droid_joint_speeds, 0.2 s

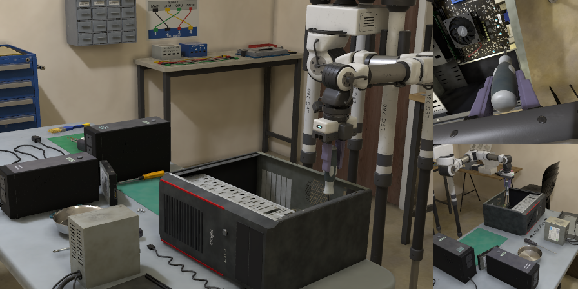R joints -97 95 87 110 84 90 82, 593 312 234, 1 0 -100, -100 9 -1, 31. Torso joints 675. Base. Camera 1837 1256 731, -64 -71 -28, -75 67 1

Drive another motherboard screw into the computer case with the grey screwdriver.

[0.01, -0.07, -0.05, -0.03, 0.02, 0.04, 2.14, 0.80, 0.000, 0.000, 0.000, 0.00]
